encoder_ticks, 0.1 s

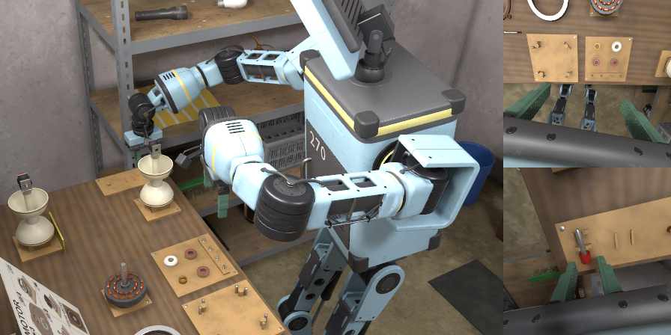R joints 64 62 -76 68 -99 70 -97, 446 -532 39, -1 0 -100, 98 22 -1, 32. L joints 107 14 -92 103 -81 89 -91, 367 -2 298, 0 0 -100, 0 -100 0, 110. Torso joints 515. Base. Camera 689 1052 1199, -29 -75 -59, -95 32 6
2771,2753,1189,2827,922,2840,949,32,3268,2209,1006,3224,1125,3056,1012,110,515,0,0,2048

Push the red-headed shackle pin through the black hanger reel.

2758,2741,1186,2809,920,2822,944,32,3268,2209,1006,3224,1125,3056,1012,110,515,0,0,2048
